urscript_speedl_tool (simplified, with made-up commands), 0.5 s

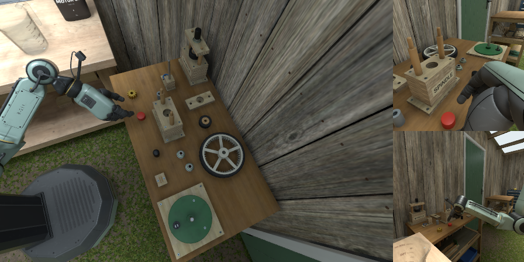R -205 671 360, 48 81 35, 60 -1 -80, 35, tips 19 19 149, 19 93 150, 8 53 89, -13 48 79. Camera 1563, 10 92 37, 99 -11 0

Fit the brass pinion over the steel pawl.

speedl(in_tool([-0.010, -0.146, 0.056, 0.06, 0.20, -0.08]), a=5)
rq_move(178)
set_thumb([0.000, 0.000, 0.000])
set_index([0.000, 0.000, 0.000])
set_middle([0.000, 0.000, 0.000])
set_ring([0.000, 0.000, 0.000])
